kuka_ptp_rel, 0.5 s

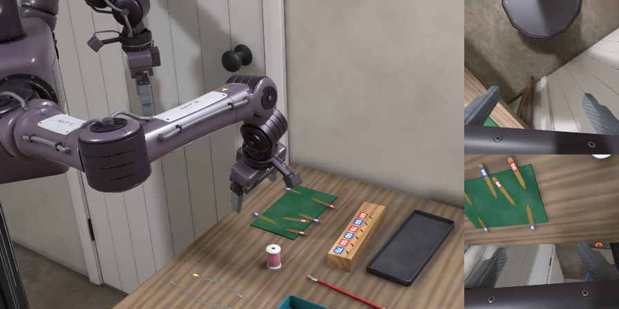R joints 106 62 -105 100 -70 29 10, 487 -226 106, -1 46 -89, -84 -49 -24, 95. L joints 156 19 -112 126 -51 51 -157, 306 19 239, 0 0 -100, 0 100 0, 110. Torso joints 593. Camera 230 -1342 808, 17 86 -47, 97 -23 -7

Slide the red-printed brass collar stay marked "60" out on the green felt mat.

R: PTP_REL {A1 1.45, A2 -35.74, A3 -22.84, A4 -36.18, A5 -4.48, A6 19.16, A7 -28.58}
R: GRIP(18.7)
L: PTP_REL {A1 0.13, A2 -0.09, A3 0.42, A4 0.09, A5 -0.02, A6 0.14, A7 0.41}
